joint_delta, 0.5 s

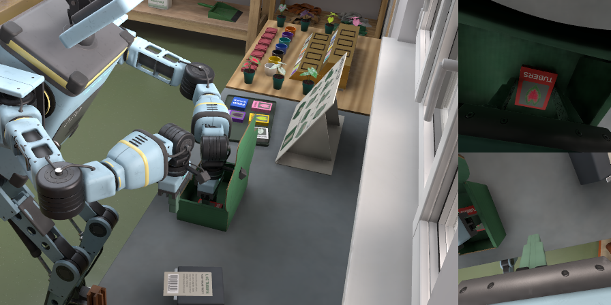R joints 116 48 -86 111 87 -92 65, 483 -216 132, 1 0 -100, -2 -100 0, 0. L joints 108 0 -94 68 80 -82 68, 536 -47 19, 0 0 -100, -2 -100 0, 66. Torso joints 357. Base. Camera 862 -1343 1108, -18 81 -55, 96 26 8

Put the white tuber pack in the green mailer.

R499499499500499500500501 L579534546568557426523500 B500500500
